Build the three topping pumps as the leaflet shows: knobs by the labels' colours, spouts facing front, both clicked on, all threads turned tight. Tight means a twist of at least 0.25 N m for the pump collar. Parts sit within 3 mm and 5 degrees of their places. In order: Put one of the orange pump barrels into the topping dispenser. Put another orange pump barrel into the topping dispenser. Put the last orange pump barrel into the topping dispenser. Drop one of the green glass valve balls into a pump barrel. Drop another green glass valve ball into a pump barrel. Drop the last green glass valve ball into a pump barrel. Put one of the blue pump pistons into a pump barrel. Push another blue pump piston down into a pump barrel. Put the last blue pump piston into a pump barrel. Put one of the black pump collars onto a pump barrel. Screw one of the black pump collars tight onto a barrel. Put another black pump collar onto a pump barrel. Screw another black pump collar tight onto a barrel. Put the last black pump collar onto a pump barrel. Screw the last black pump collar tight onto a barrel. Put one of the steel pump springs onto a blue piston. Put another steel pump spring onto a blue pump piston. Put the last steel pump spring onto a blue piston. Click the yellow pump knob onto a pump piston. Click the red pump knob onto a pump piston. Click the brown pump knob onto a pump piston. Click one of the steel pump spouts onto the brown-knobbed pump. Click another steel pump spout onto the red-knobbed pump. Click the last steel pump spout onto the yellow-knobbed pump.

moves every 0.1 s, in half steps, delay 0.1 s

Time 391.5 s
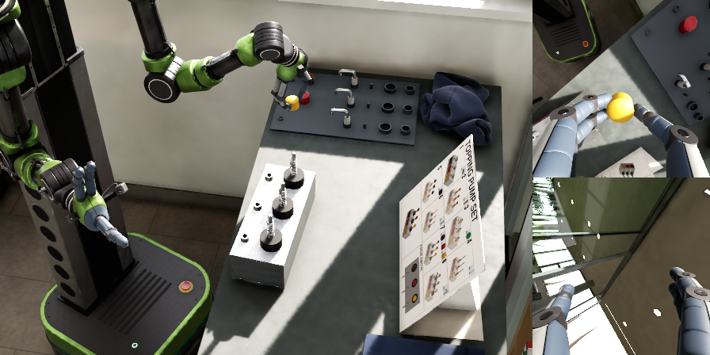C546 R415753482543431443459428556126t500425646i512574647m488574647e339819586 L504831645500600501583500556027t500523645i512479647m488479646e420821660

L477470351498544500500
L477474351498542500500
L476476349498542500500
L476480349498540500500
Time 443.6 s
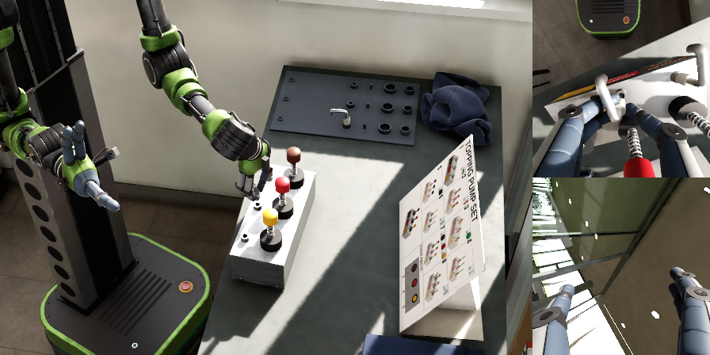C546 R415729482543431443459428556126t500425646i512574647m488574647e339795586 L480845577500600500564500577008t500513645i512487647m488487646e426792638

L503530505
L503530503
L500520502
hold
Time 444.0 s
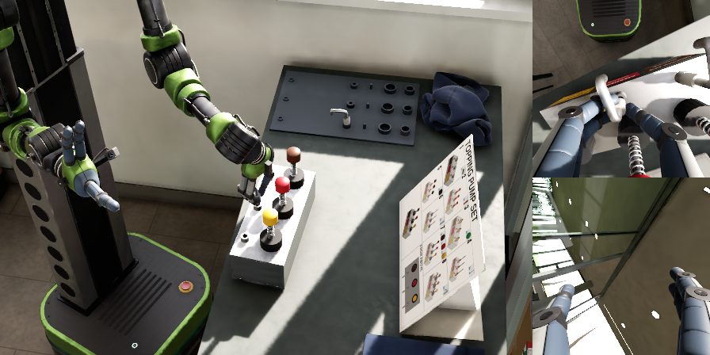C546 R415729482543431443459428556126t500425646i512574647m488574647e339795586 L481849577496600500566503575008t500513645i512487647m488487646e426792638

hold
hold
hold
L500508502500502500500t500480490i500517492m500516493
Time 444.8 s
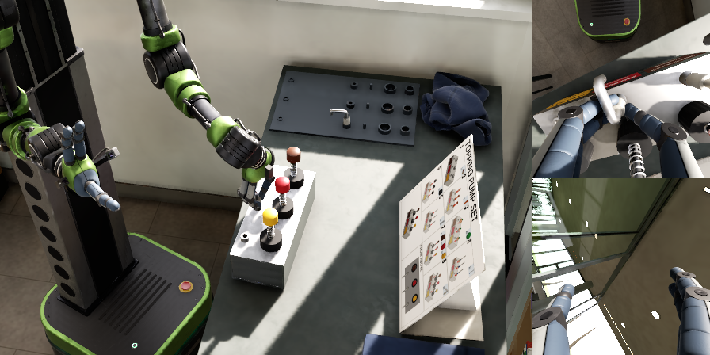C546 R415729482543431443458428556126t500425646i512574647m488574647e339795586 L481853577496600500567503575005t500511644i512488646m488488645e426792638

L498538500t500468479i500527486m500526487
L498538500500502500500
hold
hold
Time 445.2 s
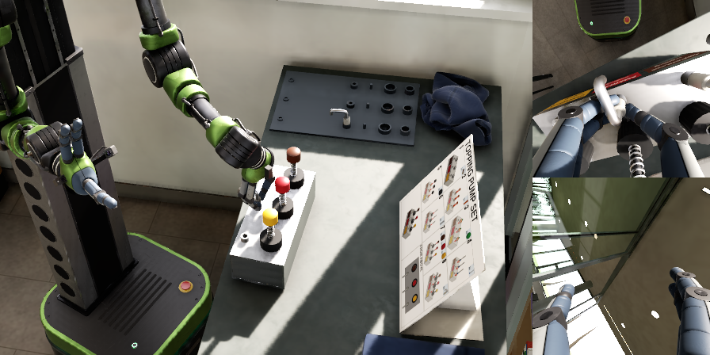C546 R414728483543430443458428556126t500425646i512574647m488574647e339794586 L481853577497600499567503574005t500511643i512489645m488488645e427792638

hold
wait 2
L500518498t500482492i500514495m500513495
L498502499t500500501i500501500m500501500
L498500499t500501500i500499500m500499500
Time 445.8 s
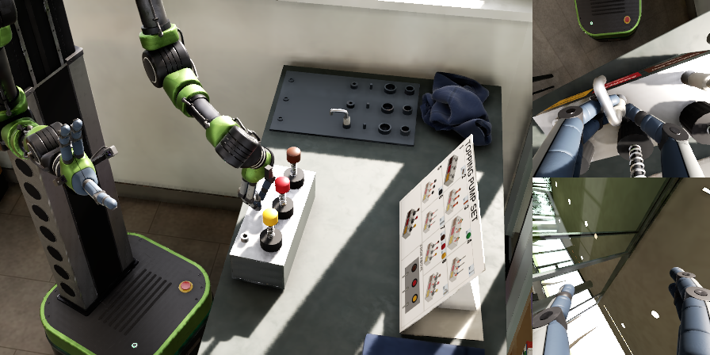C546 R414728483543430443458428556126t500425646i512574647m488574647e339795586 L481853577497600498567503574006t500512643i512489645m488488645e426792638

L500496500t500502499i500497500m500497500
L500474500t500502499i500496500m500496500
L499444504t500507500i500491500m500491501
L502412518500504500500t500515501i500485500m500487501
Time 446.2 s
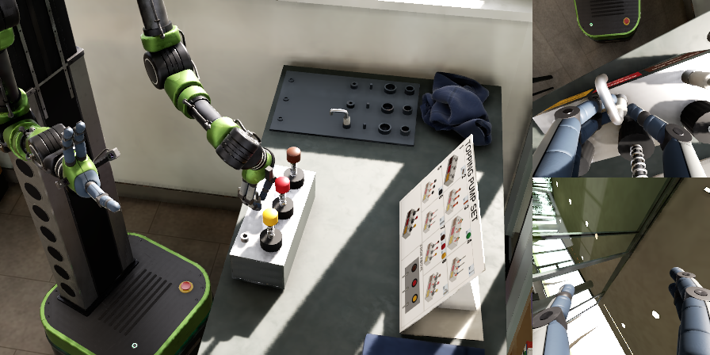C546 R416729482543431442459428556126t500425646i512574647m488574647e339795586 L481853577496600500568503574013t500516643i512485646m488486645e426792638

L509396539500506498500t500512502i500487501
L523410571501502498500i500493501m500493501
L534438601501498498500
L542472626501492498500m500498501
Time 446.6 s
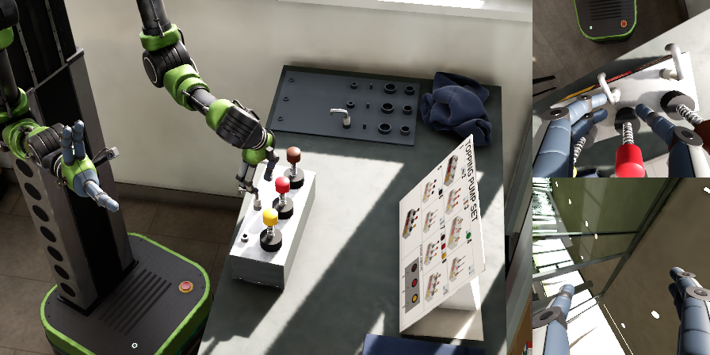C546 R415729482543431443458428556126t500425646i512574647m488574647e339795586 L483838581497600499569502572039t500529645i512471646m488474646e425793641

L545496635501490498500
L546514639501488496500
L547524637501486496500
L553530635501484496500
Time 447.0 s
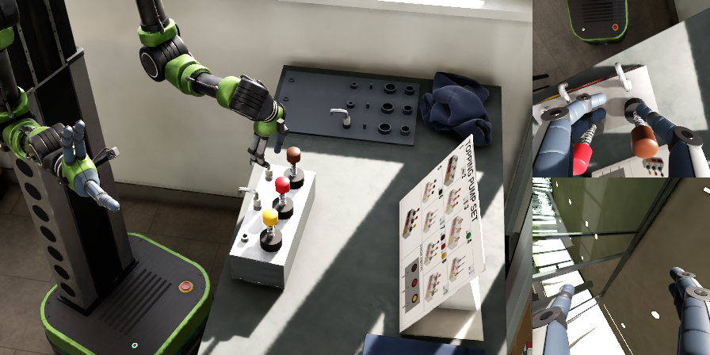C546 R415729482543431443459428556126t500425646i512574647m488574647e339795586 L490836602498600499566502575040t500529646i512471647m488472647e422795651

L556532633501484498500
L562532629501484498500
L567532626501484498500
L571534625501486498500
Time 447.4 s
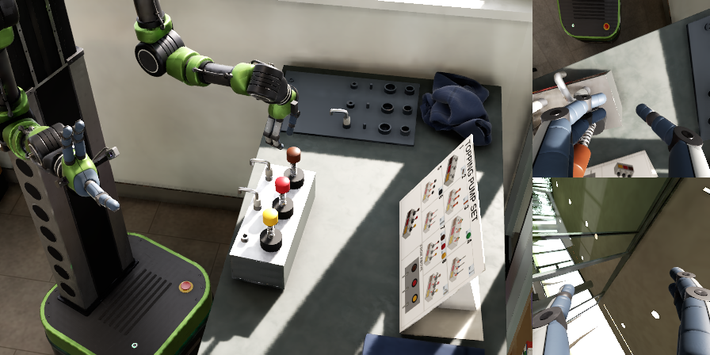C546 R415729482543431443459428556126t500425646i512574647m488574647e339795586 L499840623499600499559501581040t500529646i512471647m488472647e419796657

L576534622502486500500
L580534619502488500500
L585532615
L590532612501494498500
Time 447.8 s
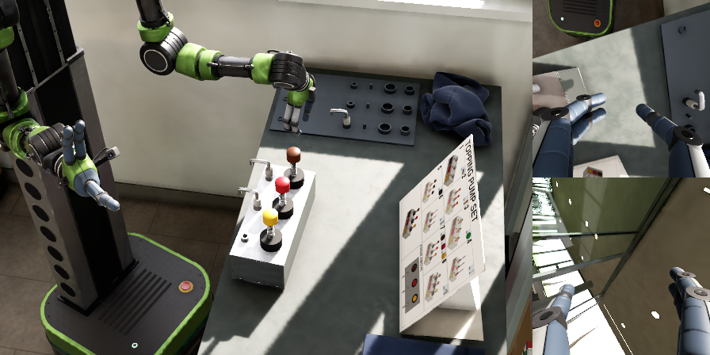C546 R415729482543431443459428556126t500425646i512574647m488574647e339795586 L513847644499600500552501585040t500529646i512471647m488472647e424796658

L594532609501496498500
L597530606
L599530604
L600532602500502498500
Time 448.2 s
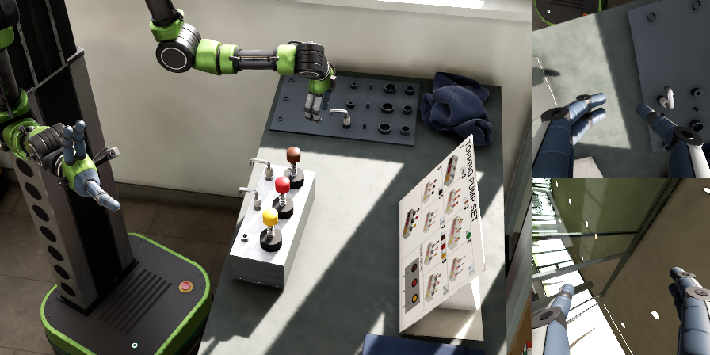C546 R416729482544431443459428556126t500425646i512574647m488574647e339795586 L526851659499600500550500587040t500529646i512471647m488472647e433794659

L597534598
L581536581501504498500
L560536562501504498500
L533526535
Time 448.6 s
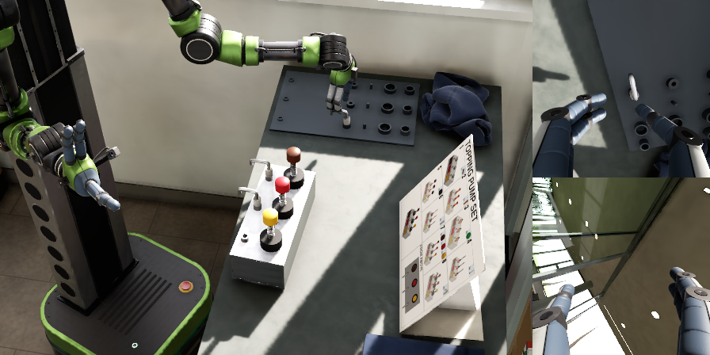C546 R416729482544431443459428556126t500425646i512574647m488574647e339795586 L542857675500600499551501586040t500529646i512471647m488472647e447789662

hold
hold
hold
L498498500500500500500
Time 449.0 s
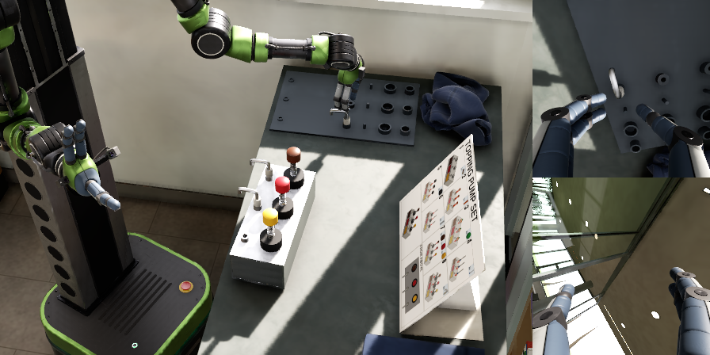C546 R416729483543431443459428556126t500425646i512574647m488574647e339795586 L546860679500600500552500585040t500529646i512471647m488472647e452787663

hold
L500502500t500496500i500504500m500505500
L498514499t500495500i500505500
L495532497t500495500i500505500m500505500
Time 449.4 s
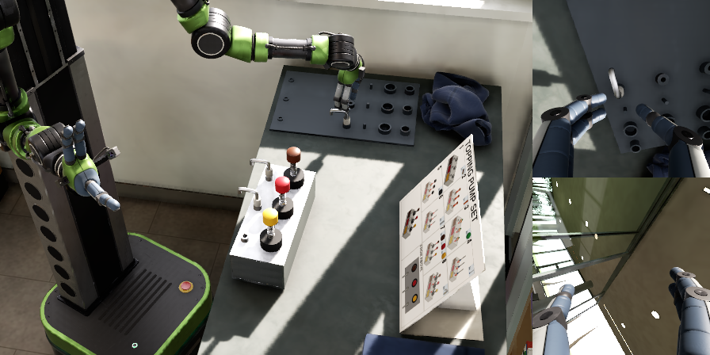C546 R416729482543431443459428556126t500425646i512574647m488574647e339795586 L546861679500600500552500585039t500528646i512472647m488473647e453787663

L495552497t500495500i500505500m500505500
L495566497t500495500i500505500m500505500
L498566499t500495500i500505500m500505500
L498558499t500495500i500505500m500505500
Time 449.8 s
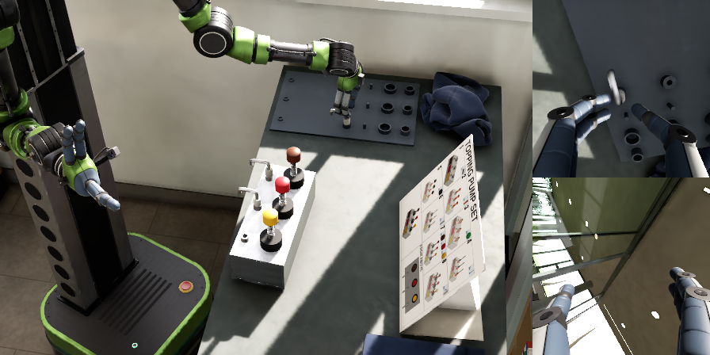C546 R416729482543431443459428556126t500425646i512574647m488574647e339795586 L546869679500600500552500585024t500521645i512479647m488480647e456785663

L498536500t500495500i500505500m500505500
L498518500t500495500i500505500m500505500
Lt500495500i500505500m500505500
Lt500495500i500505500m500506500
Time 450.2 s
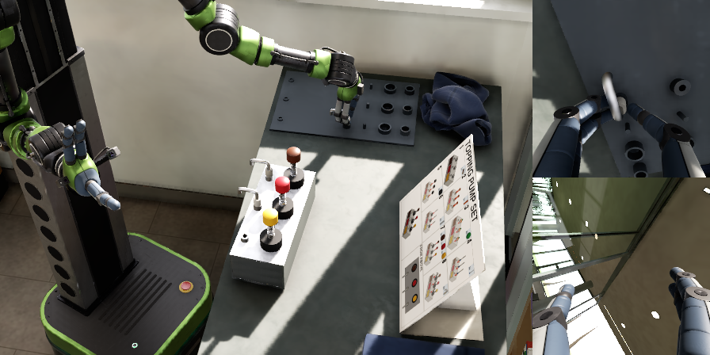C546 R416729482544431443459428556126t500425646i512574647m488574647e339795586 L546875679500600500552500585013t500515646i512485647m488485647e458784663

Lt500500499i500502500m500501500
Lt500495498i500503499m500504498
Lt500490495i500507497m500507496
Lt500486494i500509496m500510496
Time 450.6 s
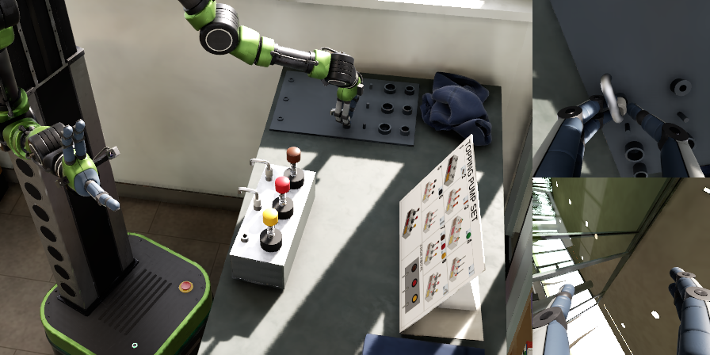C546 R415729482543431443459428556126t500425646i512574647m488574647e339795586 L546875679500600500552500585011t500515646i512486647m488487647e458784663

Li500509496
Lt500488495
hold
hold
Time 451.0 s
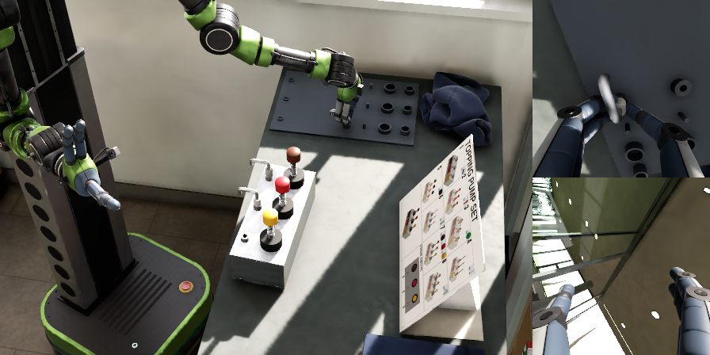C546 R416729482543431443459428556126t500425646i512574647m488574647e339795586 L546876679500600500552500585008t500513645i512487646m488487646e458784663

hold
L496496499
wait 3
L498472499
L498444499
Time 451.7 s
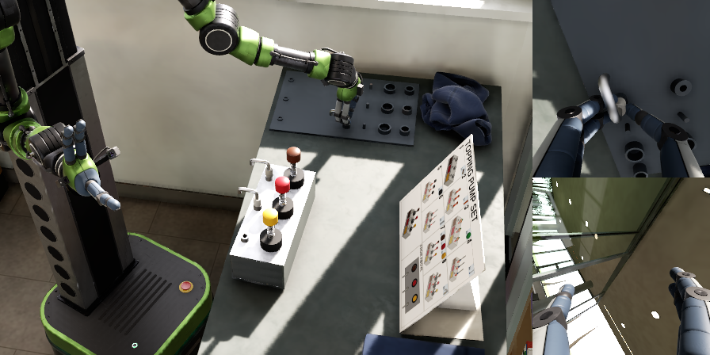C546 R416729482543431443459428556126t500425646i512574647m488574647e339795586 L546875679500600500552500585008t500513645i512487646m488488646e458784663

L492408494500498500500
L484384485500496500500
L469374466
L455378449500500500500
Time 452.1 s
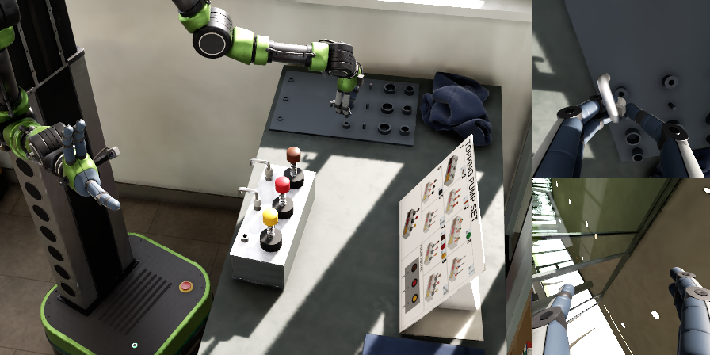C546 R416729482543431443459428556126t500425646i512574647m488574647e339795586 L545864678500600500551500586008t500513645i512487646m488488646e452787663

L438392430500508500500
L427406417500514500500
L418422406500518502500
L412436400499522502500
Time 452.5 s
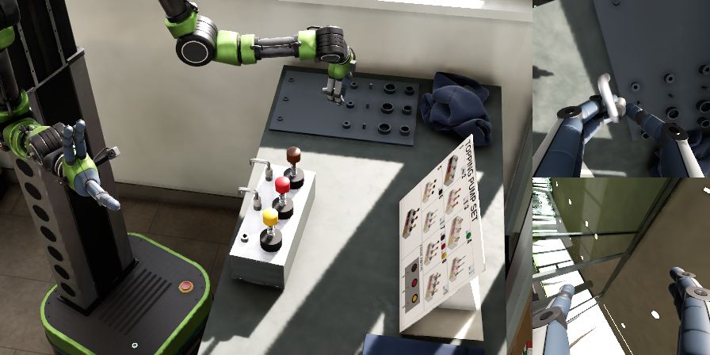C546 R416729482543431443459428556126t500425646i512574647m488574647e339795586 L538846669501600500553499585008t500513645i512487646m488488646e441792660

L409450394499526502500
L407458393499530502500
L408466390500532500500
L408472388500534500500
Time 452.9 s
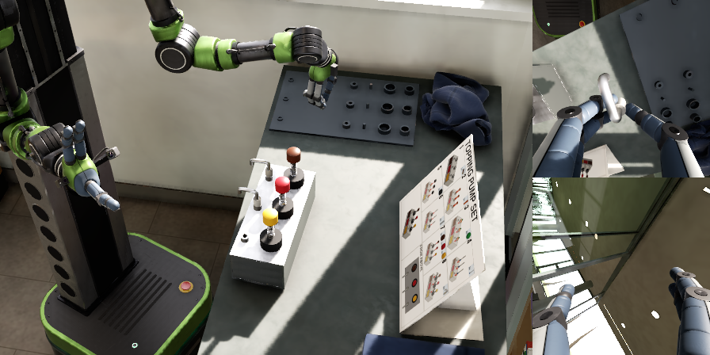C546 R415729482543431443459428556126t500425646i512574647m488574647e339795586 L524837652500600500564500577008t500513645i512487646m488488646e429795659

L411476385500534500500t500489496i500510496m500510496
L413478383499536502500
L418480380499536502500
L421484377499534502500
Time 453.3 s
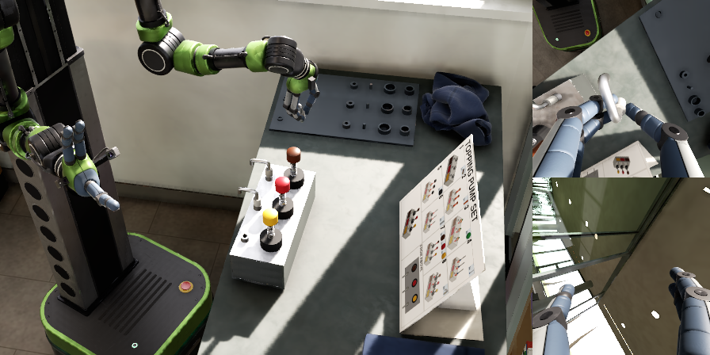C546 R415729482543431443459428556126t500425646i512574647m488574647e339795586 L510833634501600501577499564008t500513645i512487646m488488646e419796659

L427486374498532500500
L428488371498528500500
L432490370498524500500
L435492367498520500500
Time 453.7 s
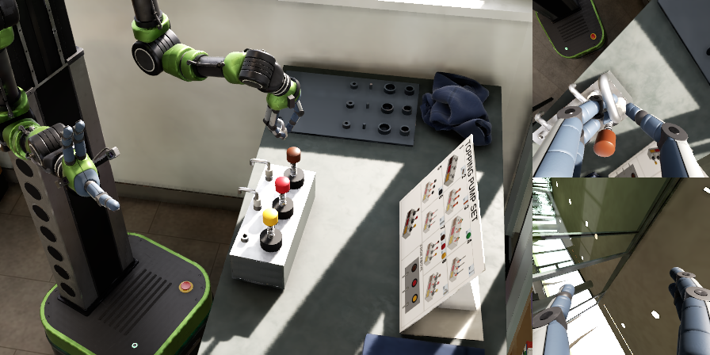C546 R415729482543431443459428556126t500425646i512574647m488574647e339795586 L498830615501600500587499549008t500513645i512487646m488488646e417796658

L441494366
L445498363
L449498362500498500500
L449500362500490502500
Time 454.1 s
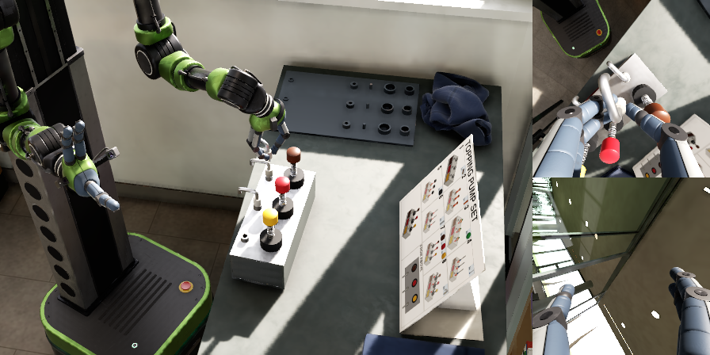C546 R415729482543431443459428556126t500425646i512574647m488574647e339795586 L488830593501600500591499541008t500513645i512487646m488488646e420796652

L449504364498480500500
L452510366498472500500
L453520373498464500500
L458530383498458500500
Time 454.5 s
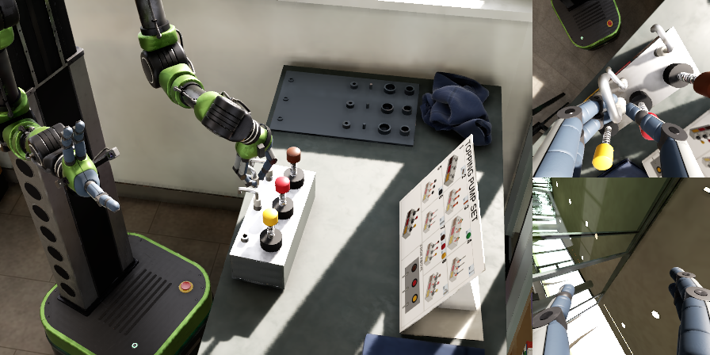C546 R415729482543431442459428556126t500425646i512574647m488574647e339795586 L480831571500600500587499549008t500513645i512487646m488488646e425792637

L465544406500454500500
L473554428500452500500
L481558455500454500500
L490556476498460500500
